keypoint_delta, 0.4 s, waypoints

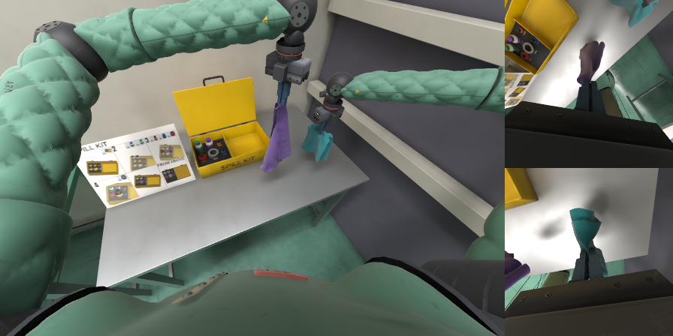R 311 506 600, 0 100 0, 92 0 38, 4. L 92 288 487, 0 100 0, 79 0 -61, 3. Base. Head -5 52. Camera 755, 0 79 61, 100 0 0

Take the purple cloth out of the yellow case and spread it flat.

R499499502495499498504499501 L503513501508501508491501492 B500500500
